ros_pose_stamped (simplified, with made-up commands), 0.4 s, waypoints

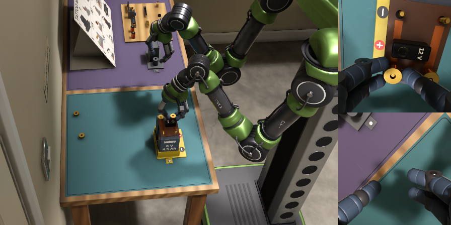R 462 -260 173, 4 -2 -100, -74 67 -4, 30, tips 0 -24 146, 12 23 147, -12 23 146. L 441 15 129, -1 0 -100, 100 5 -1, 16, tips 0 17 145, 12 -15 146, -12 -17 146. Base. Camera 677 1080 1365, -14 -65 -75, -99 14 6
right_pose: {position: {x: 0.4619, y: -0.2601, z: 0.1727}, orientation: {x: -0.404, y: 0.915, z: -0.015, w: 0.014}}
right_gripper: {position: 0.0301}
right_thumb: {thumb_x: 0.0000, thumb_y: -0.0243, thumb_z: 0.1455}
right_index: {index_x: 0.0115, index_y: 0.0231, index_z: 0.1465}
right_middle: {middle_x: -0.0115, middle_y: 0.0227, middle_z: 0.1464}
left_pose: {position: {x: 0.4411, y: 0.0146, z: 0.1285}, orientation: {x: -0.689, y: -0.725, z: 0.001, w: 0.003}}
left_gripper: {position: 0.0158}
left_thumb: {thumb_x: 0.0000, thumb_y: 0.0170, thumb_z: 0.1451}
left_index: {index_x: 0.0115, index_y: -0.0148, index_z: 0.1461}
left_middle: {middle_x: -0.0115, middle_y: -0.0170, middle_z: 0.1462}
base: {forward: 0.0000, left: 0.0000, turn_left: 0.000}

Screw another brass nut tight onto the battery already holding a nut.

right_pose: {position: {x: 0.4622, y: -0.2605, z: 0.1724}, orientation: {x: -0.404, y: 0.915, z: -0.015, w: 0.013}}
right_gripper: {position: 0.0304}
right_thumb: {thumb_x: 0.0000, thumb_y: -0.0245, thumb_z: 0.1456}
right_index: {index_x: 0.0115, index_y: 0.0233, index_z: 0.1470}
right_middle: {middle_x: -0.0115, middle_y: 0.0230, middle_z: 0.1467}
left_pose: {position: {x: 0.4420, y: 0.0140, z: 0.1292}, orientation: {x: -0.611, y: -0.792, z: -0.002, w: 0.000}}
left_gripper: {position: 0.0000}
left_thumb: {thumb_x: 0.0000, thumb_y: 0.0040, thumb_z: 0.1408}
left_index: {index_x: 0.0115, index_y: -0.0052, index_z: 0.1432}
left_middle: {middle_x: -0.0115, middle_y: -0.0079, middle_z: 0.1434}
